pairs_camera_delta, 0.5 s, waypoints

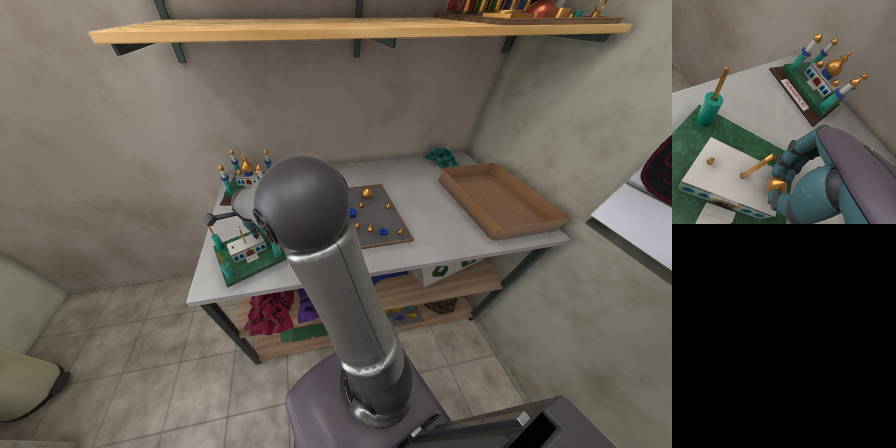R -273 28 755, 0 71 71, -42 -64 64, 13, tips 15 32 124, 23 59 125, 6 60 126, -10 42 56, -22 42 51. Base. Camera 1466, 0 -71 -71

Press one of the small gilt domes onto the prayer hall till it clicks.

position x=+0 y=+5 z=+5 grip=-13 thumb thumb_x=-1 thumb_y=+14 thumb_z=-5 index index_x=-1 index_y=-5 index_z=-1 middle middle_x=+0 middle_y=-9 middle_z=-5 ring ring_x=+0 ring_y=+0 ring_z=+0 little little_x=+0 little_y=+0 little_z=+0 | base forward=+0 left=+0 turn_left=+0.0
